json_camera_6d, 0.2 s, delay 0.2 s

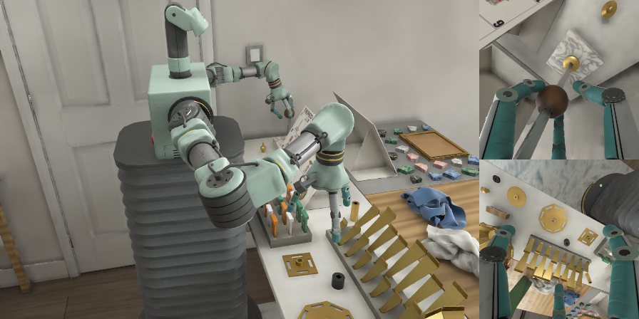R 201 131 982, 3 87 49, -14 -48 87, 142, tips 0 -82 147, 71 41 147, -71 41 147. L 230 -221 2011, 39 84 39, -90 27 33, 52, tips 0 33 147, 29 -17 146, -30 -18 147. Base. Camera 969, -3 -87 -49
{"right": {"position": [0.201, 0.131, 0.982], "rotation": [-0.990, 0.091, -0.107, -0.137, -0.480, 0.867], "gripper": 0.142, "thumb": [0.000, -0.082, 0.147], "index": [0.071, 0.041, 0.147], "middle": [-0.071, 0.041, 0.147]}, "left": {"position": [0.230, -0.221, 2.011], "rotation": [-0.176, 0.478, -0.860, -0.903, 0.269, 0.334], "gripper": 0.052, "thumb": [0.000, 0.033, 0.147], "index": [0.029, -0.017, 0.146], "middle": [-0.030, -0.018, 0.147]}, "base": [0.000, 0.000, 0.000]}

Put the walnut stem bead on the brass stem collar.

{"right": {"position": [0.201, 0.131, 0.982], "rotation": [-0.990, 0.092, -0.106, -0.137, -0.481, 0.866], "gripper": 0.142, "thumb": [0.000, -0.082, 0.147], "index": [0.071, 0.041, 0.147], "middle": [-0.071, 0.041, 0.147]}, "left": {"position": [0.231, -0.153, 2.049], "rotation": [-0.175, 0.479, -0.860, -0.903, 0.270, 0.334], "gripper": 0.037, "thumb": [0.000, 0.034, 0.147], "index": [0.005, -0.013, 0.138], "middle": [-0.006, -0.013, 0.139]}, "base": [0.000, 0.000, 0.000]}
